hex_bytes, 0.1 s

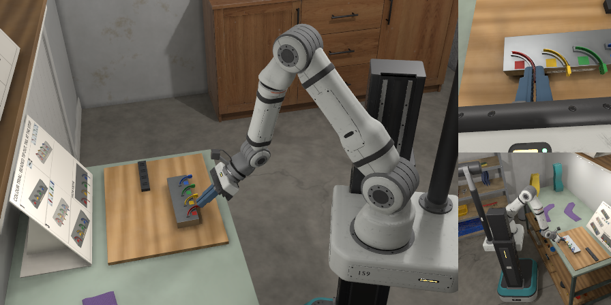R -120 1040 1230, -73 66 -18, -24 0 97, 4. Base. Camera 1877, -2 57 82, 100 4 0

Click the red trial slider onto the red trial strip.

8117FF81D800800800FFF800800800
